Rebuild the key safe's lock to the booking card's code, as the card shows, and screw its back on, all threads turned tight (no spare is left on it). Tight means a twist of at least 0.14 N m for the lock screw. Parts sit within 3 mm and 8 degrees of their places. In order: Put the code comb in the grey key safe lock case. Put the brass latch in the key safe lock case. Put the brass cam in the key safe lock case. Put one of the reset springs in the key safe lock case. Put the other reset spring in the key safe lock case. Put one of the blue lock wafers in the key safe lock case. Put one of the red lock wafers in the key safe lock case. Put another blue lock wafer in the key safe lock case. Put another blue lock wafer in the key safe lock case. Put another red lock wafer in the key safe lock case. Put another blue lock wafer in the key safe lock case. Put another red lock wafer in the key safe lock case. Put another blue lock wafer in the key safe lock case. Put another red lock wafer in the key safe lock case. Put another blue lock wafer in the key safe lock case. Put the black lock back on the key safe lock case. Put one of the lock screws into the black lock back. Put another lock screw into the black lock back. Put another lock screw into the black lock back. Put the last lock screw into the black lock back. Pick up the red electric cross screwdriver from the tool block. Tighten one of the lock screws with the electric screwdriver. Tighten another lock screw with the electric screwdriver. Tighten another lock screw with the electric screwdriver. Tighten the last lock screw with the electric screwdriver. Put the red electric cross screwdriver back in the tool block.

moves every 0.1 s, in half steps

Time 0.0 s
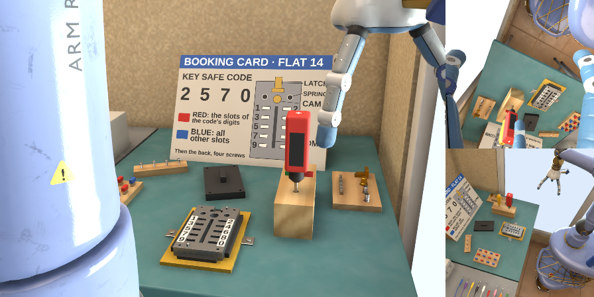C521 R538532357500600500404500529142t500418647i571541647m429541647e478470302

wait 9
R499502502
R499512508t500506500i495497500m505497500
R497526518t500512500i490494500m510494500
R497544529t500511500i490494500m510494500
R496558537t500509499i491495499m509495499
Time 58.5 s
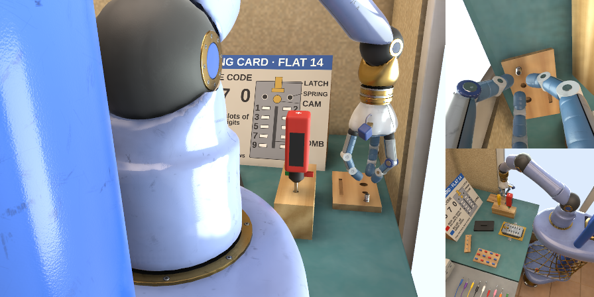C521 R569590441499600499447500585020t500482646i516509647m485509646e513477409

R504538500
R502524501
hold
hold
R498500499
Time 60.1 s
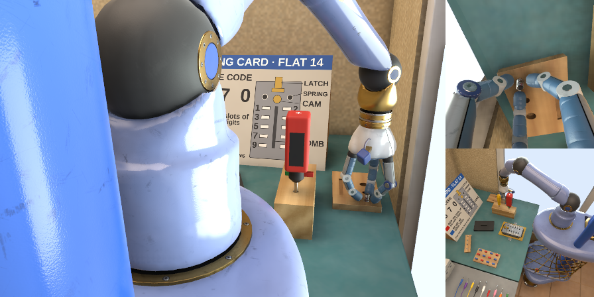C521 R569600441500600500448500585020t500482646i516509647m485509646e517484411

Rt500504500i495497500m504498500
hold
Rt500504500i495497500m504497500
Rt500504501i495497500m504497500
Rt500504501i495497500m504497500
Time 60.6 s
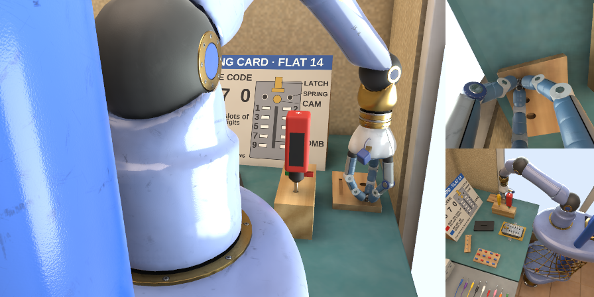C521 R569600441500600500448500585008t500487647i510506647m489506647e517484411

Rt500501500i498499499m501499499
Rt500504497i493496495m506497496
Rt500508495i488493492m511494493
Rt500511494i486492491m514492492
hold
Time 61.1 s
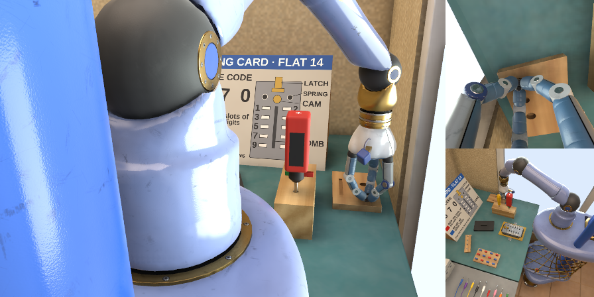C521 R569600441500600500448500585005t500489646i508505646m491505646e517484411

Rm513493492
hold
hold
R500484500
R500468500
R494454500498498499500
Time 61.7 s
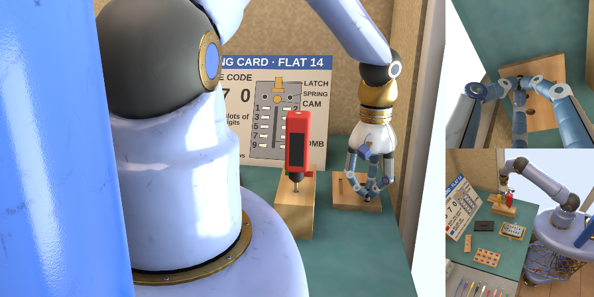C521 R570597441500600500448500585005t500489646i509505646m491505646e516482410

R485442500498496499500e470460494
R471424501500496500500e460444488
R462406502500494500500e454432479
R456398502500492500500e450430473
R454396503497492501500
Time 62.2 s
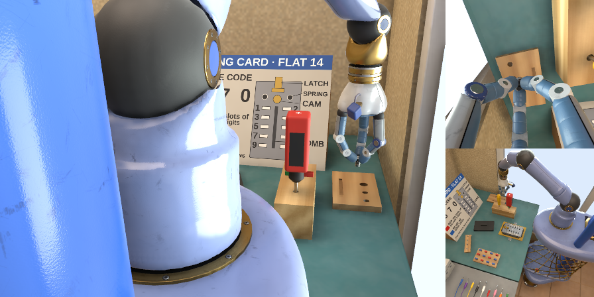C521 R562576442501600501444500583005t500489646i509505646m491505646e506466405

R448398505497492501500
R445400508497492501500
R433406510499490502500
R420420511499486502500
R407444512498484499500e441462465
